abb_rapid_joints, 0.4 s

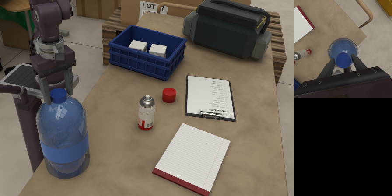R joints 51 -2 7 124 0 59 169, 248 -193 317, 0 0 -100, -54 -84 0, 62. Camera 657 -841 905, -16 77 -62, 96 26 6
MoveAbsJ [50.5,-2.4,7.0,124.1,0.5,58.5,169.2], vmax, fine, tool0;
g_MoveTo 62.4;

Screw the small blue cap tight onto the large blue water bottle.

MoveAbsJ [48.2,-2.5,4.8,124.3,0.3,58.4,124.1], vmax, fine, tool0;
